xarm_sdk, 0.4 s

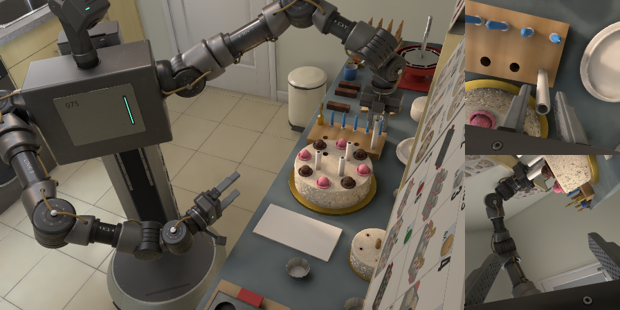R 364 320 961, -48 86 18, -36 0 -93, 110. L 257 794 964, 0 0 -100, 65 76 0, 30. Base. Camera 1135 226 1758, -74 10 -66, 22 97 -10
right.set_servo_cartesian([364.4, 320.4, 961.3, -79.2, 18.0, 32.3])
right.set_gripper_position(850)
left.set_servo_cartesian([256.8, 793.7, 963.6, -179.9, 0.0, 139.1])
left.set_gripper_position(234)
base.move(0.0, 0.0, 0.0)

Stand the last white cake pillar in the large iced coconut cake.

left.set_gripper_position(2)
